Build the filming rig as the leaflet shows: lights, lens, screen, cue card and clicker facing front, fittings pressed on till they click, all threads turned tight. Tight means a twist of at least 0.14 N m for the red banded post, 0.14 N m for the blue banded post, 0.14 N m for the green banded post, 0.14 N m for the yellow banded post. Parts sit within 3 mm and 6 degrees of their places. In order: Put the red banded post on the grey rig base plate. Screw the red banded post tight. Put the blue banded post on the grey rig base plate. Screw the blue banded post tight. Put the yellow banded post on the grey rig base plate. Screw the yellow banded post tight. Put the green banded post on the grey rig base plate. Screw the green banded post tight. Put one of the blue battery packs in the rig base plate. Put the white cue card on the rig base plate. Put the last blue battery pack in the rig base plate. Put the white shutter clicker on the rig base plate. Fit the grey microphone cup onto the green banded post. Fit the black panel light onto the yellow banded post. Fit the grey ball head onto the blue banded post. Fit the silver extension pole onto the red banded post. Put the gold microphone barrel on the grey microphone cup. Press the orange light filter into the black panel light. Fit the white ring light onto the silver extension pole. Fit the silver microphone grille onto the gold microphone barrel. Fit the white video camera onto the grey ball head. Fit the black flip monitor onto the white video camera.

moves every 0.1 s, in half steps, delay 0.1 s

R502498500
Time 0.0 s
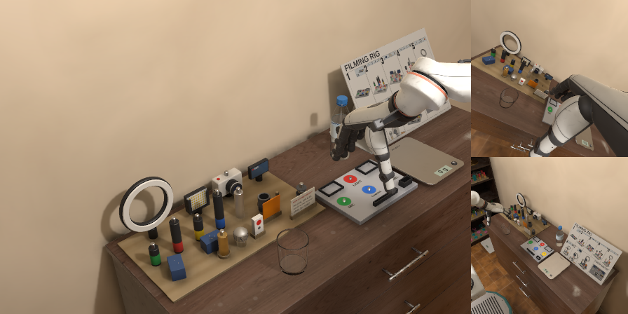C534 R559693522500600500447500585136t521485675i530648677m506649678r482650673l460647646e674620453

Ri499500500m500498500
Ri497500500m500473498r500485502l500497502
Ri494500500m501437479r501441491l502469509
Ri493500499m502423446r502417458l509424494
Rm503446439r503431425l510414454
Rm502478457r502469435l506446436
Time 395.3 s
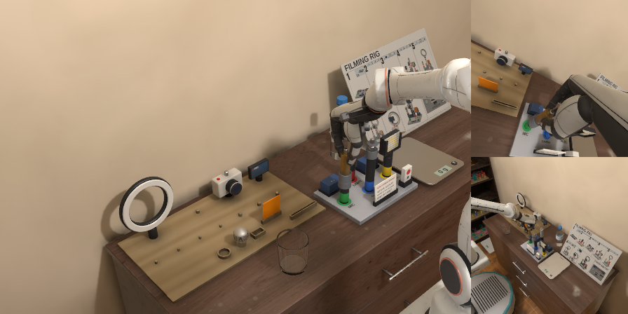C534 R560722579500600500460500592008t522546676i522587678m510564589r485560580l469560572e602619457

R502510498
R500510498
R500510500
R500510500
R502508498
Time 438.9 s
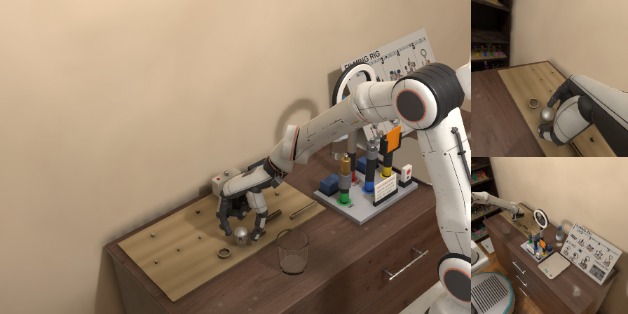C534 R487752543492598481407500537031t522530676i522603678m509562605r486557594l469556585e577628484

Rt500502500i500497500
Rt500505500i500495500
hold
Rt499504500i499495500
Rt499503500i499495500
Rt500503500i500495500
Rt500503500i500494500
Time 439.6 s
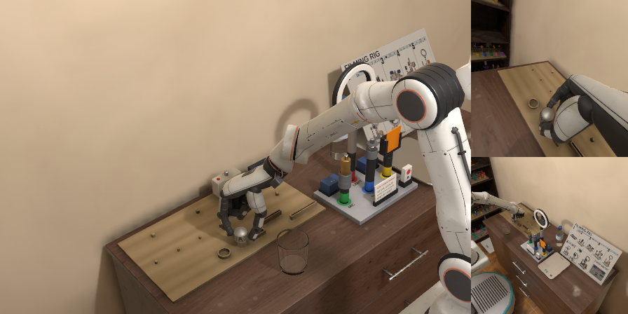C534 R487752543492598481407500537022t521536676i521596678m509562605r486557594l469556585e577628484

Rt500504500i500494500
Ri499498499
Ri500494498
Rt501511497i502487496m500500496r500500497l501500497
Rt502519495i503480494r500500496l501501496
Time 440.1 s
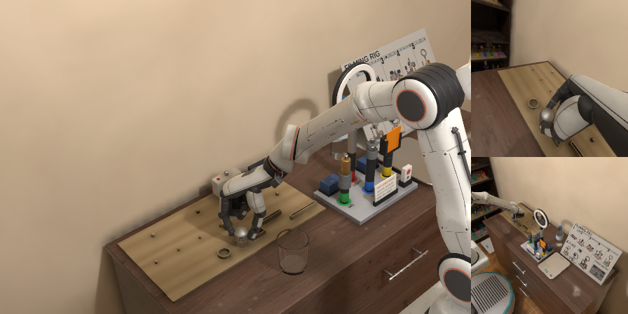C534 R487752543492598481407500537017t521538677i521592678m509562606r486557594l469556585e577628484

Rt502521494i503479494m500500495r500500496
Ri503479494m500500495r500500496l501501496
Rr500500496
Rm500500496r500501496l501501497
Rm500500496r500501496l500501497
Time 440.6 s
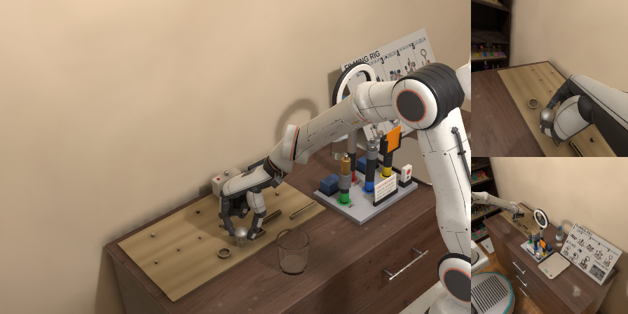C534 R486752543492598481407500537015t521540676i521591678m509562598r486557587l470557579e577628484

R502496498
R502484498m500500496r499501496l500501497
R504470500m500500496r499501496l500501497
R510450503500504500500
R521436508500510500500m500501497r500502498l500501498
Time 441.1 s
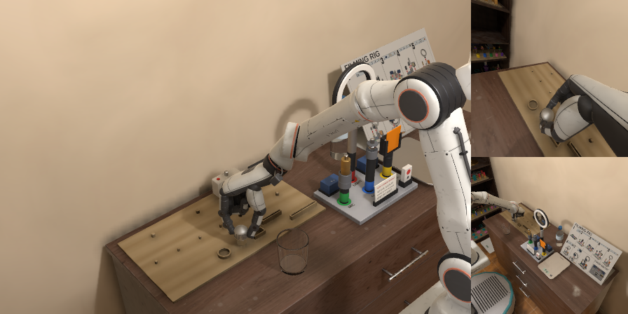C534 R487749542492598481407500537015t521540676i521591678m509562592r486559582l469559574e578627483

R539432515500522500500
R556438522500532500500
R564446525500538500500
R566456525500538498500
R568460527500540498500
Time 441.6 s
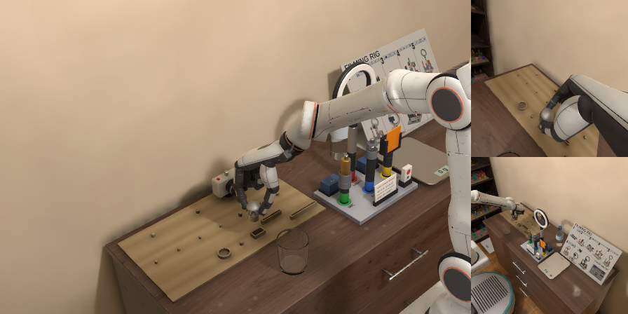C534 R497733547487598483418499557016t521540676i521591678m509563589r486560580l469560572e590622471

R566462527500538498500
R566464525500538498500
R568464525500538498500
R566464525500538498500
R566464527500538496500
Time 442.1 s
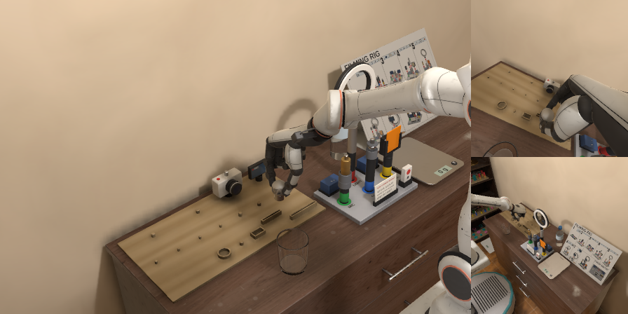C534 R515723554481598488444499583016t521540676i521591678m509563589r486560580l469560572e601619457

R566464527500538496500
R566464527502540496500
R566466527502540496500
R566466527500538498500
R564464527500538498500
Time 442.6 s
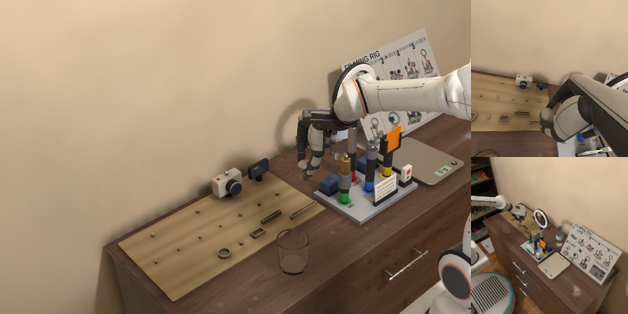C534 R532713561479598496478500598016t521540676i521591678m509563589r486560580l469560572e607620447

R566464529500540496500
R565466531500540496500
R565468533500540496500
R561474539500538496500
R558484546500536496500
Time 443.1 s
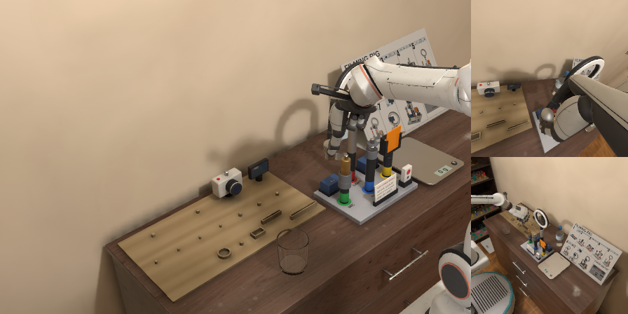C534 R550704569478598503514500599016t521540676i521591678m509563589r486560580l469560572e608620443

R543504541500528498500
R531524532500520498500
R515532517
R504528506
R502516500502502498500
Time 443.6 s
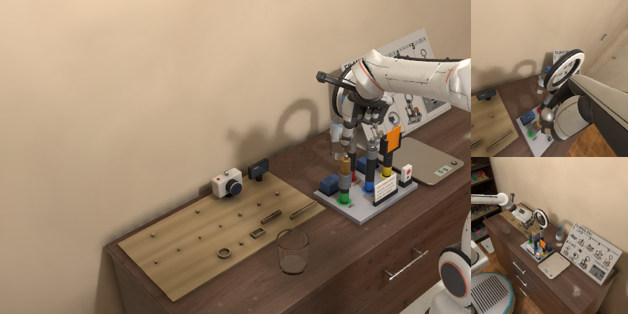C534 R560706578480598507536501593016t521540676i521591678m509563589r486560580l469560572e605620448

hold
hold
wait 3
R500500500
hold
R500500500
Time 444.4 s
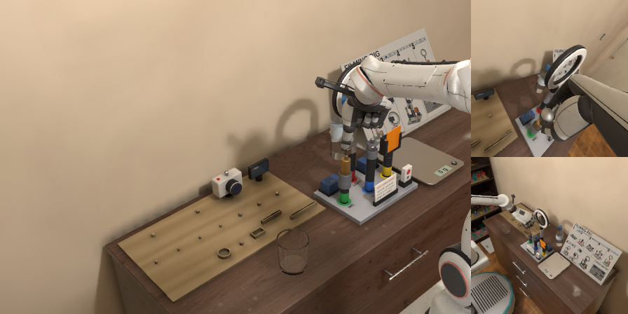C534 R560708578481598508537500593016t521540676i521591678m509563589r486560580l469560572e605620449

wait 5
R500504500498500500500
R500508502
R502510502
R502508500
R502506500500500502500
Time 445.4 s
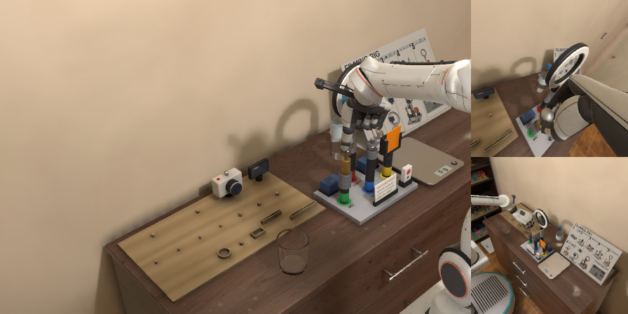C534 R560710579481598507536501593016t521540676i521591678m509563589r486560580l469560572e604620450

R500504500
R500504500
hold
R502502500
hold
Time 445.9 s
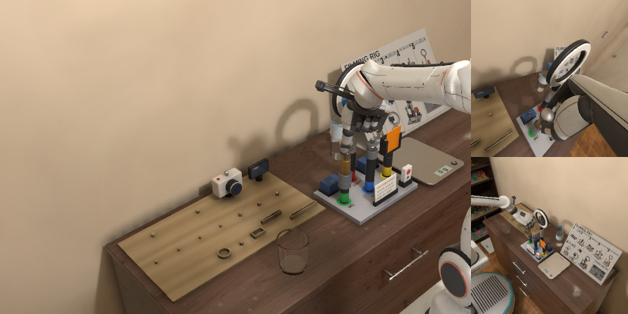C534 R560712579480598507536501593016t521540676i521591678m509563589r486560580l469560572e604620451

hold
hold
Rt502531490i505469489
Rt503538486i507462484
R500506498t503540485i507461484
R500514498t504540485m500501500
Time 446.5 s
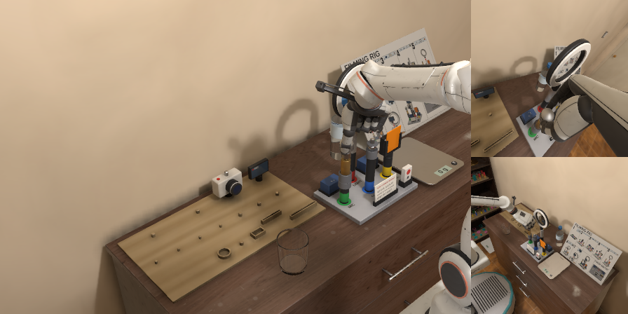C534 R560712579480598507536501593015t520540676i521590678m509563589r486560580l469560572e604620451

R500522500i507460483
R502522500
R502530498498500498500
R502536498
R502538498t507538486r499501499
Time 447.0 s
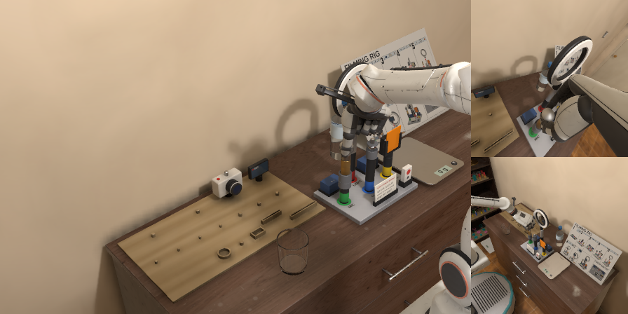C534 R560714579480598507536501593015t519541676i521590678m509564589r486560580l469560572e604619451

hold
hold
R502524498
R502514498
R502506498
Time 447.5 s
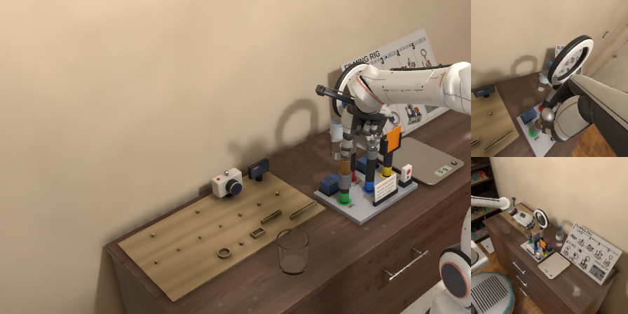C534 R560714579480598507536501593015t519541676i521590678m509564589r485561579l469560572e604619452

R502498498t504530491i505469489
R502496498t502510498i502489498
Rt500499500i500501500
Ri500501500
Rt500499499i500501499
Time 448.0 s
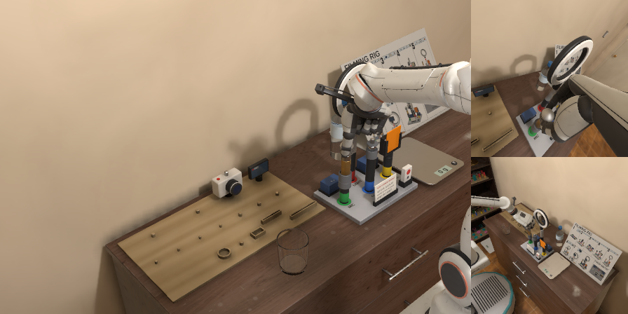C534 R560714579481598506536501593017t519539676i522591678m509564589r485561579l469560572e604620451

Rt500498499i500501499
Rt501495500i500506500m500499502r500499502l500499502
Rt502493501i500509500m500501505l500500504
Rt502496501i500506500m500498509r500497509l500498505
Rm500500508r500498506l502497508
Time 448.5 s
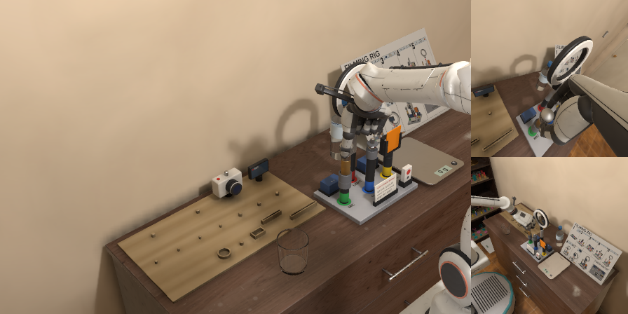C534 R560713579481598506536501593028t520532676i521600678m509564593r485560581l468559575e604619451

Rm499499508r501496506l501498505
Rm500500503r501498505
Rm500500503r500499504l500500502
Rm500500503
Rr500501502l501500502
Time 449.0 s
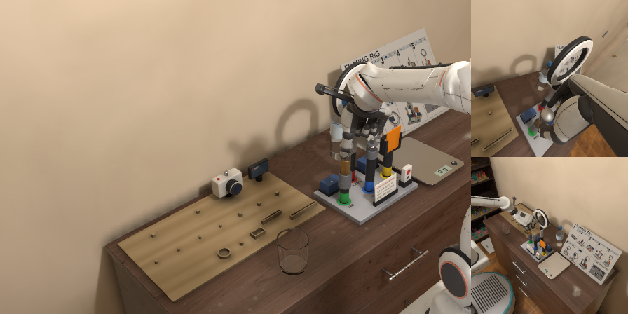C534 R560713579481598506536501593029t521532676i522601678m509563602r486556591l469557582e604619451

R500498500m500500502r500501502l501499502
R500486500m500499502r500501502
R500472498
R498454494
R491446487500502502500
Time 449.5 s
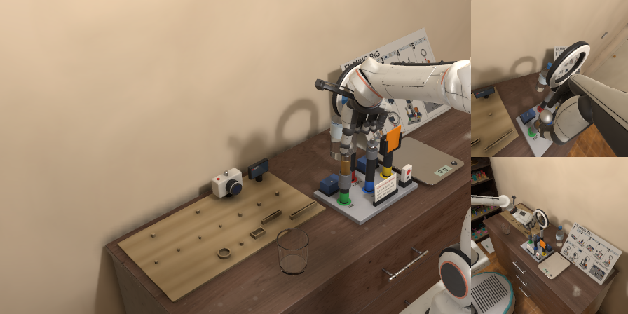C534 R560709578481598506536501593028t521532676i522601678m509561605r486557594l470556584e604620450

R473454464502508504500
R451468444504514504500
R433488439504518504500
R422506452504520506500
R408522481505518508500
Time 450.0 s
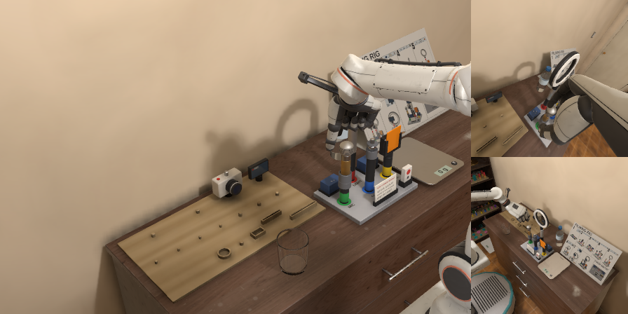C534 R548701568479597513547499588028t521532676i522601678m509561605r486557594l470556584e609620444

R400530510502516506500t500496500i500504500
R398536530500516506500t500490500i500509500
R399538540501516508500t500486500i500514500
R403536544503514508500t500483500i499517500
R407536544504514506500t500483500i500517500
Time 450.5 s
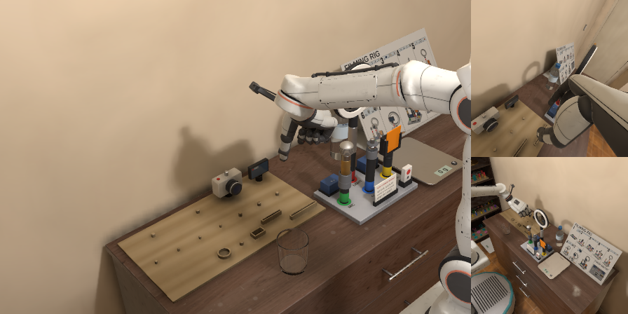C534 R521709573476595519561499579045t521521676i522613678m509561605r486557594l470556584e595620462

R407534546504514506500t500487500i500512500
R405536548505514508500
R407538546505514508500
R407538546505514508500
R411542543506514506500
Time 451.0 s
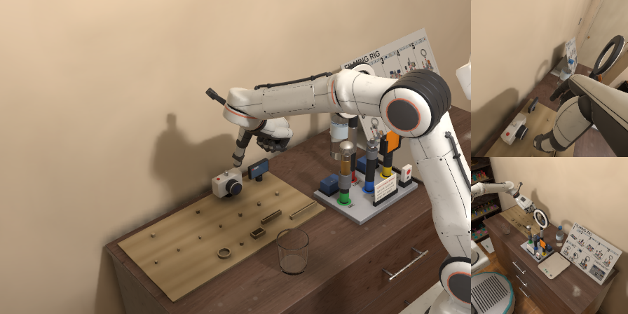C534 R496719587476594526572500570068t521505676i521627678m509561605r486557594l470556584e571629480

R417548541506512506500
R434556531504508506500
R458556523504506506500
R479546512
R496526502
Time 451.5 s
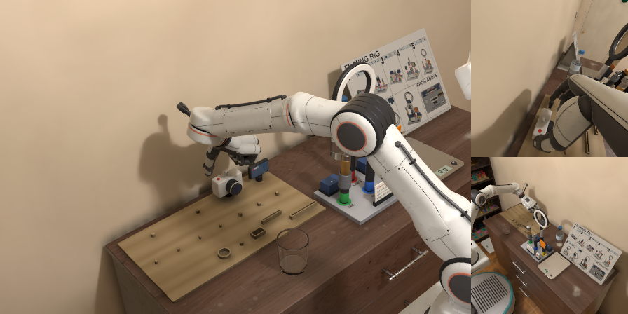C534 R478734596476592531578500562068t521505676i521627678m509561605r486557594l470556584e551646492

R504510500500500502500
R504502500
hold
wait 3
R504496500
hold
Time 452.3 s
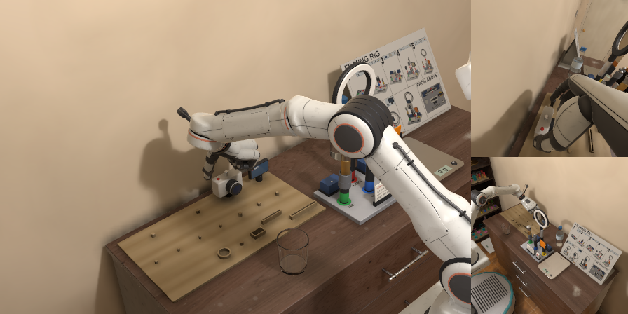C534 R478736596475592531578500562068t521505676i521627678m509561605r486557594l470556584e550647492

hold
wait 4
R504508500
R504522502
R504534502
R502538502
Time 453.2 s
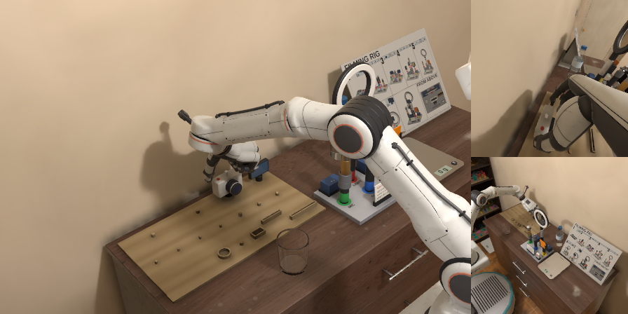C534 R478739596475592531578500562068t521505676i521627678m509561605r486557594l470556584e550648493

R502532500
R504526498
R502514498
R502502500
hold
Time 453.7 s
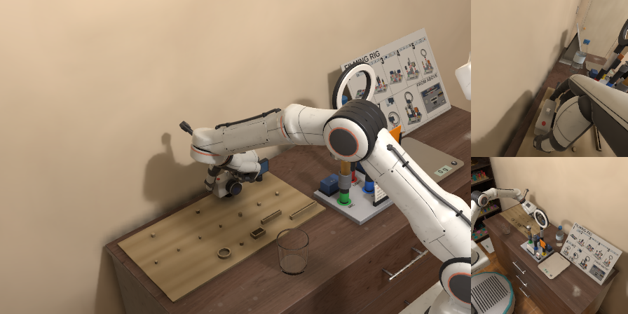C534 R478747596475592531578500562068t521505676i521627678m509561605r486557594l470556584e548650494

Rt500505500i500496500
Rt500507500i500494500
Ri500494500
Rt500506500i500494500
Rt500505500i500494500
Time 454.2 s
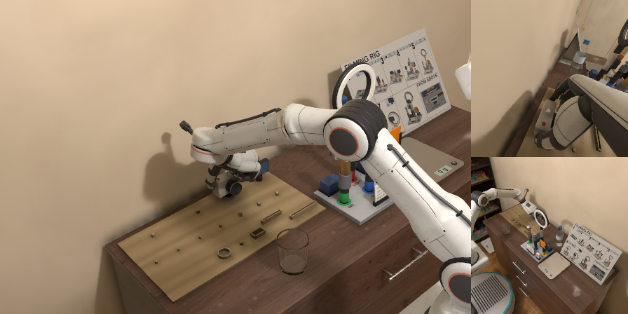C534 R478746596475592531578500562059t521511676i521621678m509561605r486557594l470556584e548650494

Rt500505500i500494500
Rt501509500i501491500m500500499r500500499
Rt502529497i503471497m500500496r500501496l500500497
Rt503548491i504453490m500499495r500500496l501500496
Rt504553488i505448487m500500495r500500496l501501496
Rt504555487i506446486m500500495r500500496l501501496
Rm500500495r500500496
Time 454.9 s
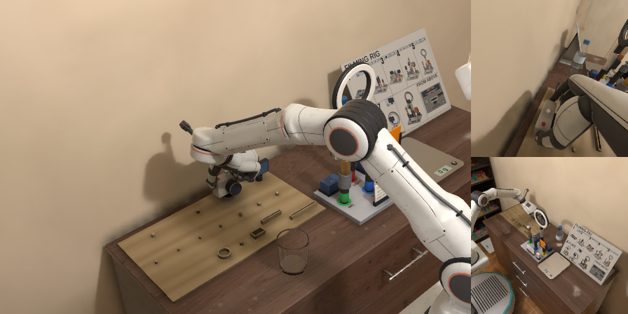C534 R478746596475592531578500562052t521516676i521617678m509561600r486557589l470556580e548650494

Rm500500496r500501496l500501497
R502498500m500500496r500501496l500501497
Rm500500496r499501496l500501497
R502496500
R502486500t506553487m500501497r499501497l500501497
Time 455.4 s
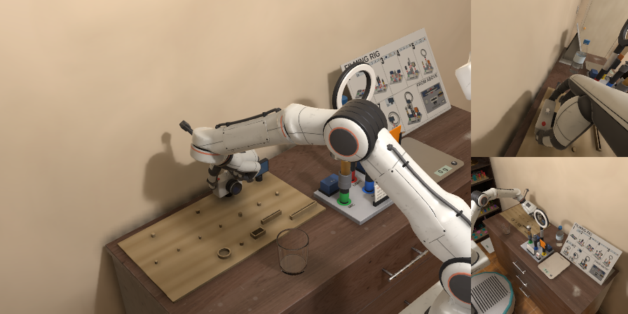C534 R478746596475592531578500562052t520516677i524618678m509561592r486558583l470558575e548650494

R504472500
R512448497
R523434492m500502498r500502499l500501499
R545426482
R568428475500502500500
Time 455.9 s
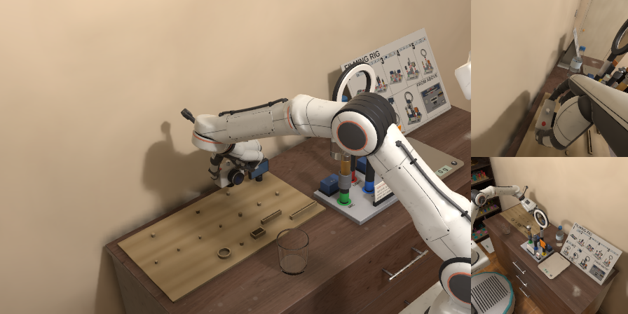C534 R481735595475591532578500562053t521516677i524618678m509563589r486560580l469559572e551646492

R582430469500504500500
R588436467
R590440467500504498500t507553487r500501499
R591442465500504498500
R589446465500504498500
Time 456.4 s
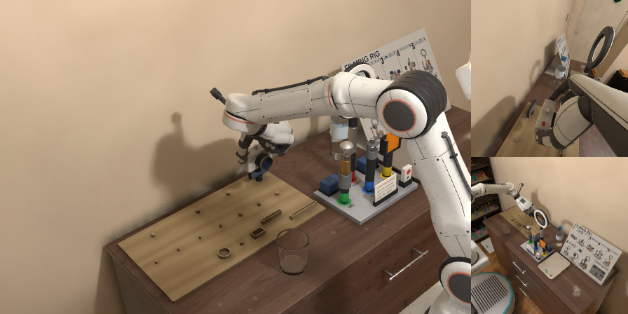C534 R503718587475591533580500561053t522516677i524618678m509564589r486561579l469560572e569630481

R592446467498504498500
R590444467498506498500
R590444467
R590446469500504498500
R594444472
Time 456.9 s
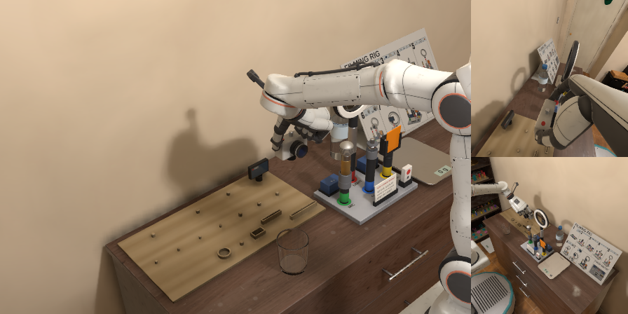C534 R526704577476591534581500558053t522516677i524618678m509564589r486561579l469560572e589621466

R595444480
R596444490
R597448506t507553487i503445486
R596454522498498498500
R595470537500496498500
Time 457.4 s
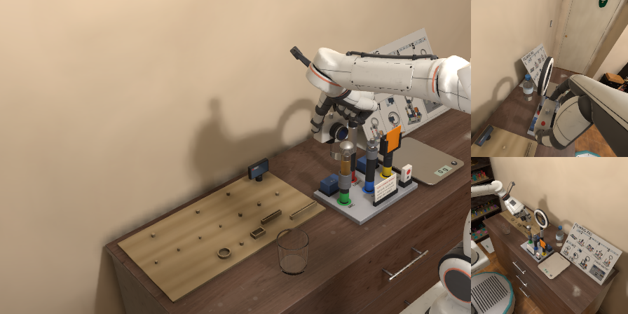C534 R552690575476591533581500558053t524516677i522618678m509564589r486561579l469560572e605620451

R598486546500496498500
R594506551500496498500
R588520551502496498500t503554487i506446486
R569536541
R546542528502500500500
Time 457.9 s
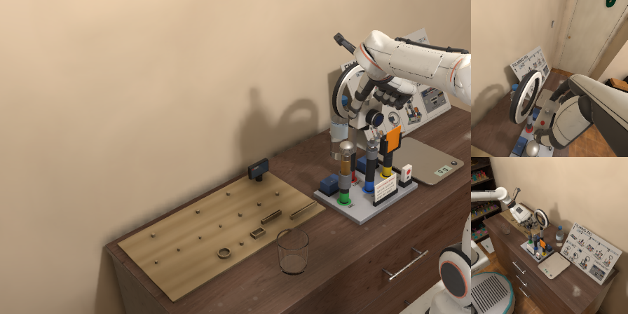C534 R576691587474592531578501562053t526516677i521618678m509564589r486561579l469560572e606620446

R523538514t502554486
R508526503
R500512500
R500504498502500498500t502553487
hold
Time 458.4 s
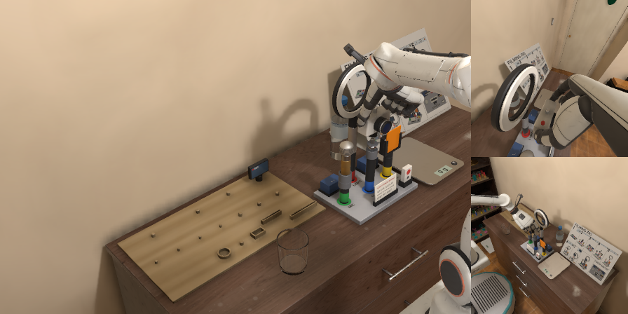C534 R581698590474591532578500562053t525516677i521618678m509564589r486561579l469560572e604620449

hold
hold
hold
R498498500t502553487
hold
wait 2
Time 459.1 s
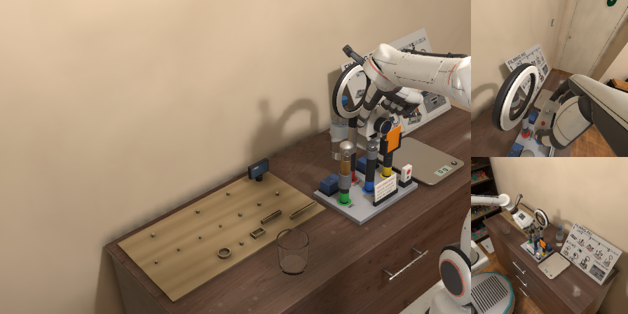C534 R580698590475591532578500563053t523516677i521618678m509564589r486561579l469560572e604620449

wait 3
R500502498500498500500t502553487i506445486
R500504496
R502506496500498500500
R502506498
R502506498
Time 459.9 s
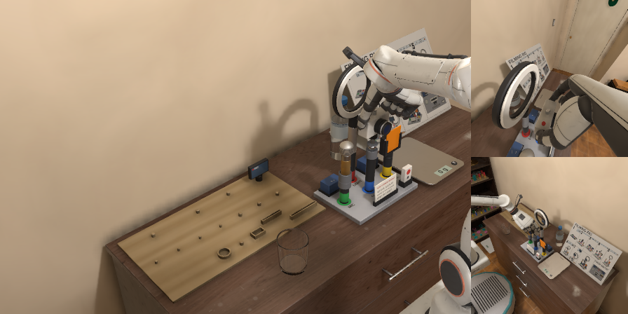C534 R580699589475591532577500564053t521516677i522618678m509564589r486561579l469560572e604620448

R502506498
R500504500
R500502500
hold
hold
